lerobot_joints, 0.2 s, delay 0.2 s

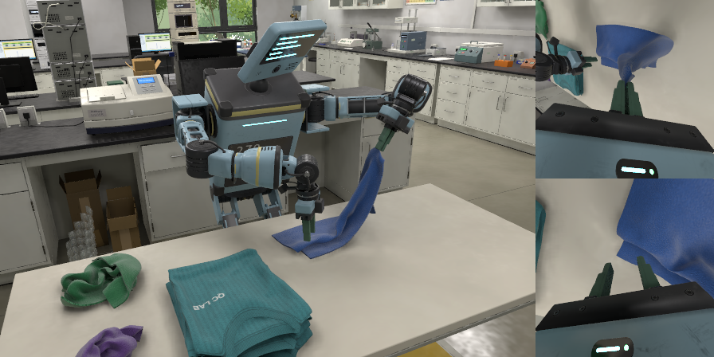R joints 112 12 -92 76 87 -84 16, 557 -19 881, 1 4 -100, -74 67 2, 42. L joints 119 62 -70 99 118 -93 44, 484 275 1091, -1 -50 -87, -1 87 -50, 3. Torso joints 405. Base. Camera 1566 -541 1516, -86 34 -37, 37 93 -3
{"right_j1.pos": 112.5, "right_j2.pos": 11.9, "right_j3.pos": -91.9, "right_j4.pos": 76.1, "right_j5.pos": 86.9, "right_j6.pos": -83.7, "right_j7.pos": 16.5, "right_grip.pos": 39, "left_j1.pos": 119.3, "left_j2.pos": 61.8, "left_j3.pos": -69.8, "left_j4.pos": 99.1, "left_j5.pos": 118.5, "left_j6.pos": -92.6, "left_j7.pos": 43.7, "left_grip.pos": 3, "t1.pos": 404.7, "forward.pos": 0.0, "left.pos": 0.0, "turn_left.pos": 0.0}

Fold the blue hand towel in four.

{"right_j1.pos": 113.0, "right_j2.pos": 17.3, "right_j3.pos": -92.8, "right_j4.pos": 80.8, "right_j5.pos": 87.5, "right_j6.pos": -83.0, "right_j7.pos": 15.8, "right_grip.pos": 39, "left_j1.pos": 119.2, "left_j2.pos": 59.0, "left_j3.pos": -69.7, "left_j4.pos": 101.7, "left_j5.pos": 117.8, "left_j6.pos": -90.2, "left_j7.pos": 48.4, "left_grip.pos": 2, "t1.pos": 405.2, "forward.pos": 1.8, "left.pos": 30.5, "turn_left.pos": 0.0}
